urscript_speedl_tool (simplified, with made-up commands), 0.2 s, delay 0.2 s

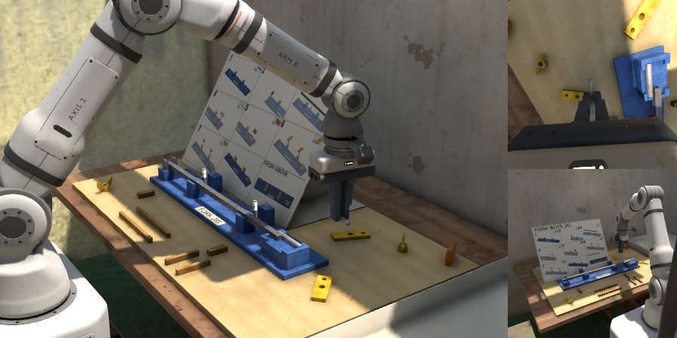R 155 552 1169, 0 100 0, -92 0 -38, 8. Base. Camera 632, 0 37 93, 100 0 0

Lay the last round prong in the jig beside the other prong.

speedl(in_tool([0.013, 0.212, -0.014, -0.05, 0.02, -0.33]), a=5)
rq_move(255)
set_base([0.000, 0.000, 0.00])
